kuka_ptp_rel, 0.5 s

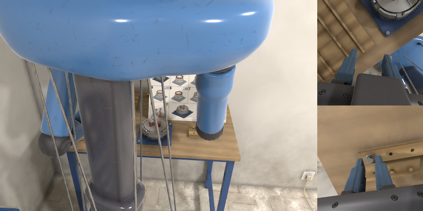R joints -8 15 78 0 -92 -12, 521 -155 55, 0 0 -100, -34 94 0, 22. L joints 0 -37 138 0 -80 -29, 286 215 144, 34 0 -94, -45 -88 -17, 50. Torso joints 830. Base. Camera -590 -348 920, 76 33 -56, 41 -91 1

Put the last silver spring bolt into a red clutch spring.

R: PTP_REL {A1 -0.12, A2 0.57, A3 -3.94, A4 0.01, A5 3.37, A6 0.12}
L: PTP_REL {A1 -0.06, A2 -0.02, A3 0.01, A4 -0.03, A5 0.01, A6 0.06}
